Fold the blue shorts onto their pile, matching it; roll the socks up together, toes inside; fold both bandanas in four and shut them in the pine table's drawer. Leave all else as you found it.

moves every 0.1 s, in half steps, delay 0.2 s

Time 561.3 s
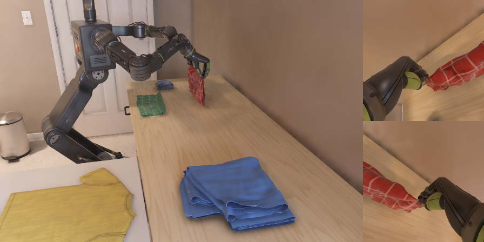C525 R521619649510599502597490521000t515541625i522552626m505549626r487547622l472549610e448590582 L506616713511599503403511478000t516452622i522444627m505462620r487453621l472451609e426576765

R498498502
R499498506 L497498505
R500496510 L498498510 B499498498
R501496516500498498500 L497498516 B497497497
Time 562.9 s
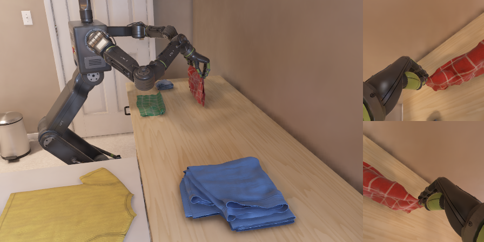C525 R521619649511599502597489521000t515541625i522552626m505549626r487547622l472549610e451602584 L506616714510599502403511478000t516452622i522444627m505462620r487453621l472451609e423576763

R511496564500494498500 L496498560500494500500 B490488486
R511496566500494498500 L497496563500494500500 B489487486
R511498564500494500500 L499498561500494500500 B489487485
R511498564500494500500 L498498561500494500500 B489487485
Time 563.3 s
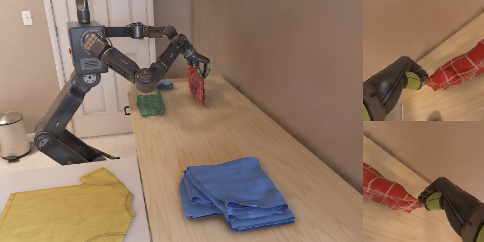C525 R521619649510599502597489521000t515541625i522552626m505549626r487547622l472549610e452604586 L506616714510599503403511479000t516452622i522444627m505462620r487453621l472451609e422576761

R511498564500494500500 L498498561500494500500e484494529 B489487485
R511496566500494498500 L499498563500494500500 B489487486
R511496564500494498500 L498496561500494498500 B490487486
R512496562 L498498559500494500500 B490488486
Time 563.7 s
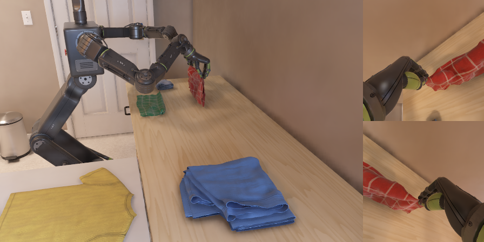C525 R521619649510599502597490521000t515541625i522552626m505549626r487547622l472549610e452605586 L506616713510599502403510479000t516452622i522444627m505462620r487453621l472451609e420576758

R510498559500496500500 L498498557500496500500 B490488486
R511496557500494500500 L499498555500496500500 B490489487
R509496555500494500500 L497498553500496500500 B491489488
R508496551502496498500 L496498546500494500500 B492490489
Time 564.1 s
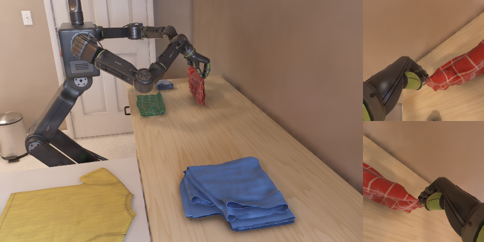C525 R521619649510599501597490521000t515541625i522552626m505549626r487547622l472549610e450605587 L507616713510599503403511479000t516452622i522444627m505462620r487453621l472451609e417576756

R507498546502496498500 L499498545 B493490489
R508498540500496498500 L500498541500496500500 B493492490
R507498536500496500500 L499498536 B494493491
R505498534 L495498532500498500500e491496512 B494493493
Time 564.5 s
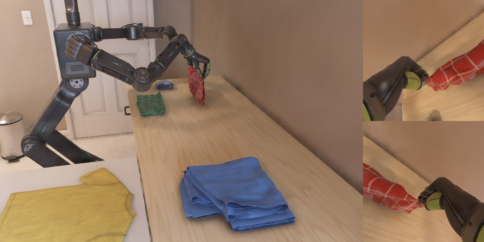C525 R521619649510599502597489521000t515541625i522552626m505549626r487547622l472549610e448604587 L506616713510599503403511479000t516452622i522444627m505462620r487453621l472451609e416577753

R504496531500498500500 L496498528500498500500e492496511 B495494494
R501496523500498498500 L497496522e494500507 B496495495
R501498516 L499498516500498498500e497502504 B497496495
R502500511 L500500512e497500504
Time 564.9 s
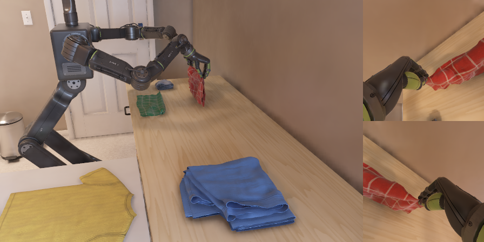C525 R521619649510599502597490521000t515541625i522552626m505549626r487547622l472549610e447602587 L506616713510599503403510479000t516452622i522444627m505462620r487453621l472451609e414576751

R501498506500498500500 L499496506 B499499498
hold
L498496502
hold
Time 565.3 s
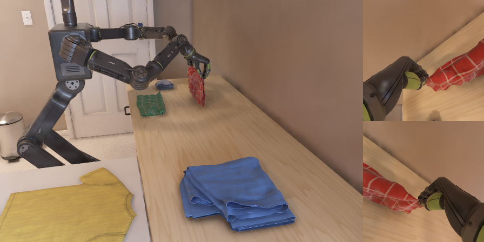C525 R521619649510599502597489521000t515541625i522552626m505549626r487547622l472549610e446602587 L506616713511599503403511479000t516452622i522444627m505462620r487453621l472451609e413576750

hold
hold
hold
hold
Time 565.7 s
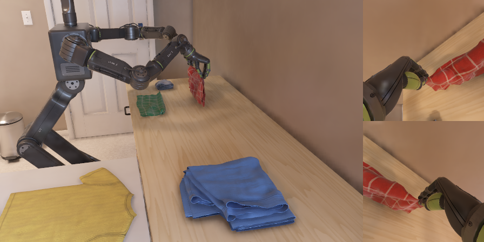C525 R521619649510599502597489521000t515541625i522552626m505549626r487547622l472549610e446602587 L506616713511599503403511479000t516452622i522444627m505462620r487453621l472451609e413576750

R507506497 L503508505
R513518495 L506520509
R507526495500500498500 L501528506500500498500
R495526497501500494500 L491528502501500494500
R483526494502500490500 L482528498502500492500
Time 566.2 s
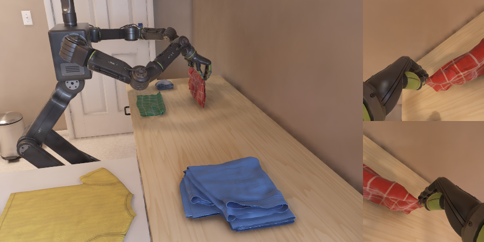C525 R523622648510599502597489521000t515541625i522552626m505549626r487547622l472549610e446602587 L508619714511599503403511479000t516452622i522444627m505462620r487453621l472451609e414577750

R478524496502500490500 L477526495502500492500
R477526493502500492500 L475524493502500490500
R477524495502500492500 L477524493502500490500
R475524495502500490500 L475524495502500492500
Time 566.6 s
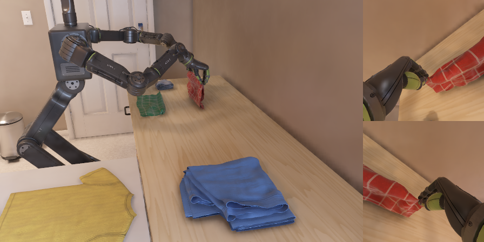C525 R520628647516599503596483521000t515541625i522552626m505549626r487547622l472549610e443608584 L504625714516599504404517479000t516452622i522444627m505462620r487453621l472451609e411582753

R473522494502500490500 L473524494502500492500
R473522494502500492500 L473520494502500492500
R473522492502500492500 L473522494502500492500
R473520494502500492500 L475520495502500492500
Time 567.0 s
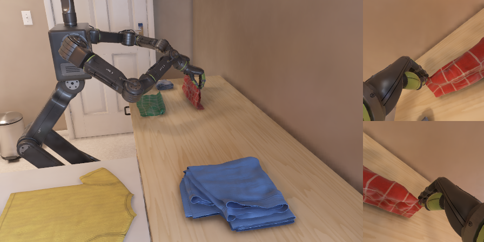C525 R515633646523597505595476521000t515541625i522552626m505549626r487547622l472549610e438614579 L499631713523597505405523479000t516452622i522444627m505462620r487453621l472451609e407586756

R473522494502500492500 L473522494502500492500e486514509
R473522494502500492500 L473520494502500492500e486512509
R473522494502500492500 L473522494502502492500
R473520494502500492500 L473522494502500490500
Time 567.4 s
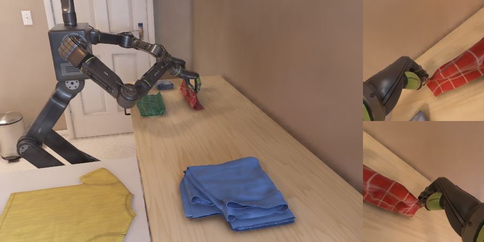C525 R510638645528596506593471520000t515541625i522552626m505549626r487547622l472549610e433619575 L494636711528596506407529479000t516452621i522444627m505463620r487453621l472451609e404590758

R475520493502500490500 L473522494502500490500
R475522493502500490500 L473522494502500490500
R473522494502500490500 L473522494502500490500
R473522494502500490500 L473524494502500490500
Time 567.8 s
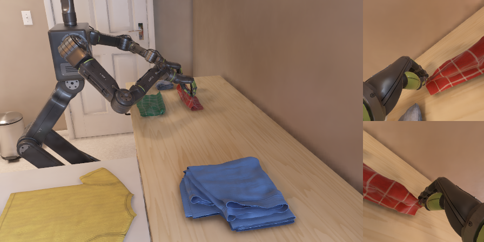C525 R505643644535593508591464520000t515541625i522552626m505549626r487547622l472549610e428623571 L489641710535593507409536480000t516452621i522444627m505463620r487453621l472451609e400594760

R475522495502500490500e475514483 L473522494502500490500
R473522494502500490500 L473522492502500490500
R473522494502500490500 L473520492502500490500
R473522492502500490500 L473522494504500493500
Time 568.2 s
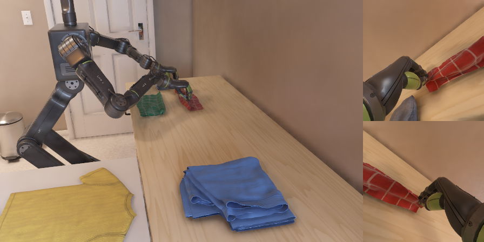C525 R499648643541591509589458519000t515541625i522552626m505549626r487547622l472549610e422627567 L484646709542591509412542481000t516452622i522444627m505463620r487453621l472451609e396599761

R473520494502500492500 L473522494504500493500
R473520494502500492500 L473522494502500492500e487514503
R473520494502500492500 L473522494502500492500
R473522494502500492500 L473520494502500492500
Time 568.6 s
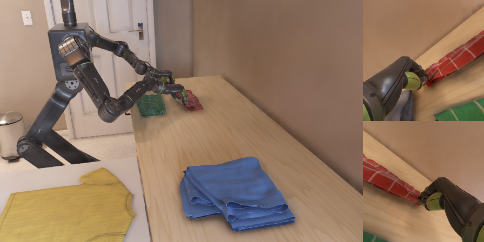C525 R494653642547588511586452519000t515541625i522551626m505549626r487547622l472549610e415631564 L478651708547588510414548482000t515452622i522444627m505463620r487453621l472451609e393604761

R473520494502500492500 L471520492502500492500
R473520494502500490500 L471520494502500490500
R475518493502500492500 L473518494502500492500
R483512494 L482510496
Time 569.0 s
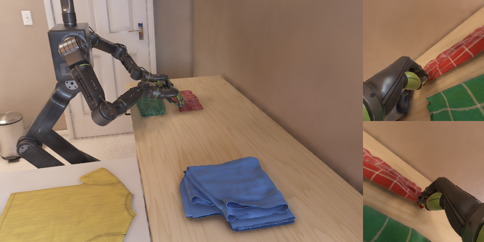C525 R488657640552585512583447518000t515541625i522551626m505549626r487547622l472549610e408634562 L473656707552585511417553482000t515452621i522444627m505463620r487453621l472451609e390608761

R492502498500500498500 L494502499500500498500
hold
hold
hold
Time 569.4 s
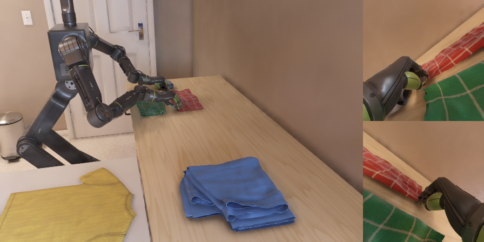C525 R485659640555583512581444518000t515541625i522551626m505549626r487547622l472549610e404636560 L470658706555583512419556482000t515452621i522444627m505463620r487453621l472451609e388610761

hold
R500500498 L498498498
R501500496
hold
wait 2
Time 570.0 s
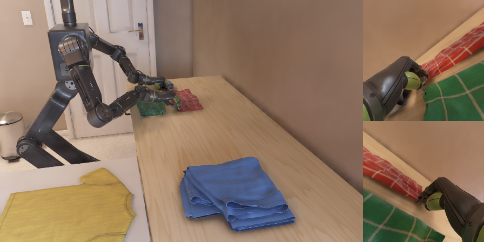C525 R486660639555583512581444518000t515541625i522551626m505549626r487547622l472549610e404636560 L470658706555583512419556482000t515452621i522444627m505463620r487453621l472451609e388610761

R496496499496500507500t504534483i498483492m500491495r500502500l500502500e515492499 L498496500498500508500t503479488i498521491m500497502r500497501l500498500
R494494499495500515500t502512494i499499498m499506499r499511501l498510501e525486499 L496494499497500516500t501498498i499505497m499483506r500492501l498488502
R494490499496502518500t500485500i500516501m500520500r499521501l499522501 L496492499497500516500t500523503i500486500m499468507r499477501l499476501
R492490498497502516500t501474500i501524500m501522500r500523500l500523500 L494492499497500514500t500532504i501482500m499461507r500475501l500476500
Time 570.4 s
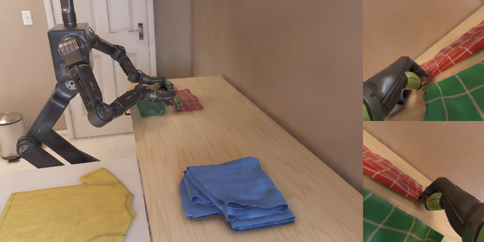C525 R485660639552585511583447518000t514541625i521552626m503549626r487548622l472550610e405635560 L470658706552585511417553482000t515452621i520444627m505463619r487452622l472450609e388610761

R490488498497500514500t501471500i500523499m501517499r501515499 L492486498498500510500t499538504i499480498m499466507r501483500
R490484498498500510500t500485500i500512499m500512500r501509499l501508499 L490482498498500508500t499519500i500489498m500486499r501491499l502492499
R490482498498500508500m500506500r500506499l501506499 L490486498499500506500t500512500i500496499r500495499l501495499
R492482498498498508500t500501500 L492484498499500504500t500505500m500498500e505484505
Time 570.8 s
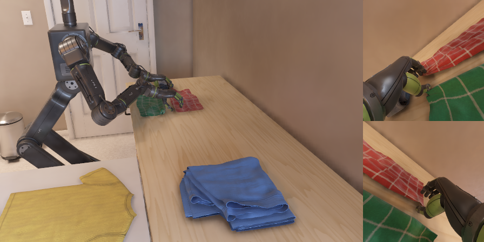C525 R484658639542590509588457519042t515517624i521576625m504572625r487572622l471575610e409633560 L469656705544589509413545481040t515480625i521424626m504425626r487427623l471424610e389607762

R496478499496492509500 L490480498t500499500r500498500
R502474498496486509500t500501500 L488480498501500496500t500496500
R509466496496478511500 L486478499502500490500
R513456495496472511500 L484474501502500488500
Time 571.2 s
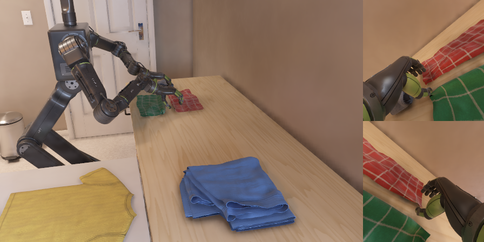C525 R483654639536593508590464523046t515517624i521577625m504577626r487577621l472579609e412630559 L467652705541591509411542481049t515486624i521423625m504422625r487423622l472420609e389604763

R518450493496470509500 L483472503502500488500
R520448492496472509500 L483472503502500488500
R522446492496476509500 L482474500502500488500
R522448492496478509500 L483474503502500490500
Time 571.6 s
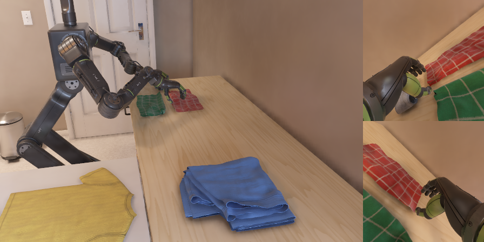C525 R486645638527596511586471542046t515517624i521577625m504577626r487577621l472580609e419621554 L464647706549587510415550482046t515484624i521423625m504422625r487423622l472420609e387604764

R522448492496478507500 L483474503502500490500
R520450494498480508500 L485474503502500492500
R511468496e519470496 L489484502501500496500
Re507486495 L496492501
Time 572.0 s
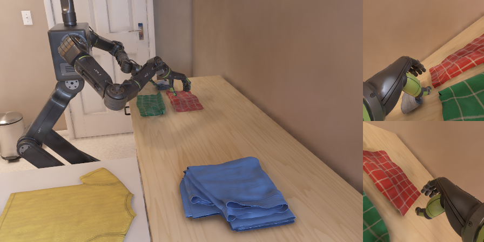C525 R491635636519598512579478557046t515517624i521577625m504577626r487577621l472580609e426611551 L461642706555583512419556482046t515484624i521423625m504422625r487423622l472420609e384604766

R498498500500500500500
hold
hold
B494500500
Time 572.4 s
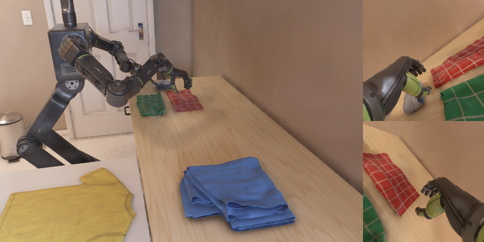C525 R492632636517598512578479559046t515517624i521577625m504577626r487577621l472580609e428607550 L460640706556582512420557483046t515484624i521423625m504422625r487423622l472420609e384604767

B484501500
B472502500
L488494500500500498500 B461503501
B451504501
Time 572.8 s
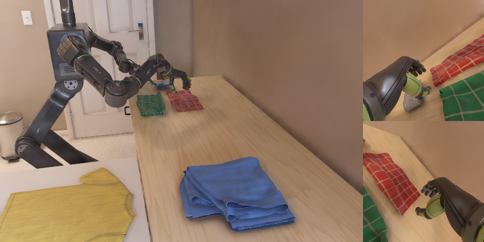C525 R489633635516598512578480559046t515517624i521577625m504577626r487577621l472580609e425607550 L457641706556582512420557483046t515484624i521423625m504422625r487423622l472420609e381604766

B444504501
B439505501
B436505501
B434505501
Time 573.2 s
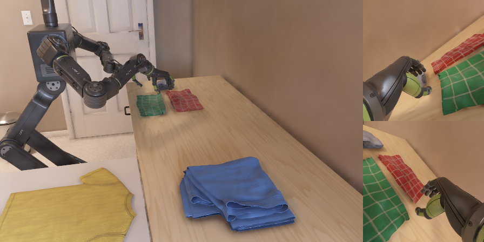C525 R466632632517598512578479559046t515517624i521577625m504577626r487577621l472580609e405607547 L433640703556582512420557482046t515484624i521423625m504422625r487423622l472420609e361604764

B435505501
B438505501
B443504500
B449503500
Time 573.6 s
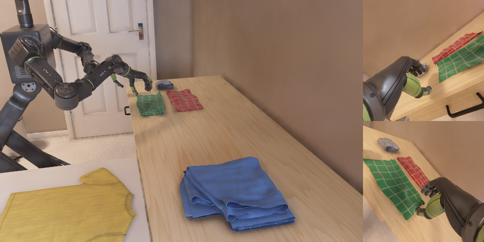C525 R435632629517598512578479559046t515517624i521577625m504577626r487577621l472580609e371607543 L402640699556582512420558482046t515484624i521423625m504422625r487423622l472420609e326604759

B458503501
B469502501
B480502500
hold
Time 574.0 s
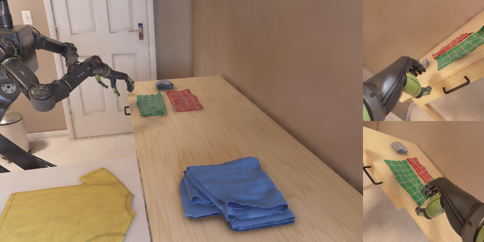C525 R417632626517598513577479560046t515517624i521577625m504577626r487577621l472580609e356607541 L384640697556582513420558482046t515484624i521423625m504422625r487423622l472420609e310604757

hold
R504502501
hold
hold
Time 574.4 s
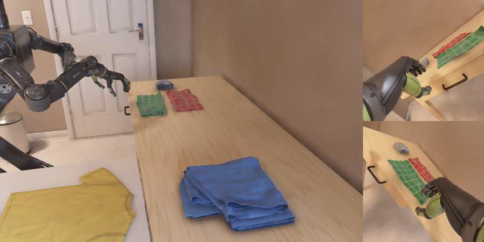C525 R415632626517598512578479560046t515517624i521577625m504577626r487577621l472580609e351607540 L382641696556582512420557482046t515484624i521423625m504422625r487423622l472420609e305604756

hold
L498524491502500488500t500495500i500505500m500505500r500505500l500505500
L504550482505500477500
L504562478508502473500t500495500i500505500m500505500r500505500l500505500
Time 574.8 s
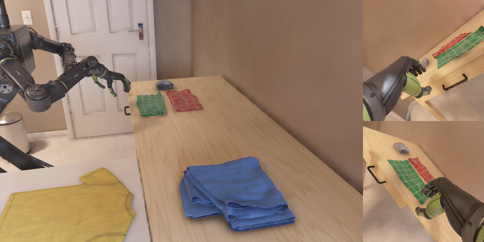C525 R414632626517598512578479560046t515517624i521577625m504577626r487577621l472580609e351607540 L382640696557581513421559482046t515483624i521423625m504423625r487423622l472420609e305604756

L505560477508502473500t500496500i500505500m500505500r500505500l500505500e506550462
L505560477506500473500t500496500m500504500e509548457
L507558477506500473500m500501500r500502500e510550453
L511556476506502473500t501489498i500506499m500503499e511548449
